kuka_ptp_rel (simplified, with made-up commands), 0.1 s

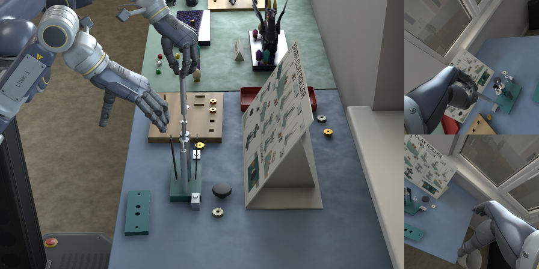R joints 93 94 -40 90 95 -103 1, 361 -471 387, 0 0 -100, 100 0 0, 96, tips 15 -12 123, 21 106 124, 4 106 125, -13 107 122, -28 104 102. L joints 5 107 -77 94 72 -82 62, 439 -119 302, 6 -4 -100, -87 50 -7, 6, tips 15 -34 124, 24 -54 126, 6 -56 125, -10 -43 56, -22 -41 51. Torso joints 544. Base. Camera 531 -1569 1100, -3 83 -56, 100 1 -3

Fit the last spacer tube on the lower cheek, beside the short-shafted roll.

L: PTP_REL {A1 0.10, A2 -0.20, A3 -0.12, A4 0.27, A5 -0.21, A6 0.09, A7 0.17}
L: GRIP(0.0)
